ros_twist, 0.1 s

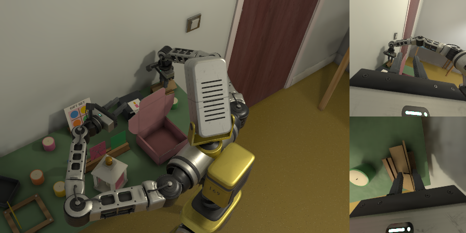R 551 -416 45, 0 0 -100, 94 -33 0, 26. L 415 54 390, 0 -100 0, -100 0 0, 30. Base. Camera -332 820 1592, 35 -54 -76, -79 -61 7

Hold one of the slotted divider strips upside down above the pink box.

right_twist: {linear: {x: 0.001, y: 0.001, z: 0.011}, angular: {x: 0.00, y: 0.00, z: 0.00}}
right_gripper: {position: 0.026}
left_twist: {linear: {x: 0.000, y: 0.000, z: 0.000}, angular: {x: 0.00, y: 0.00, z: 0.00}}
left_gripper: {position: 0.030}
cmd_vel: {linear: {x: 0.000, y: 0.000}, angular: {z: 0.00}}
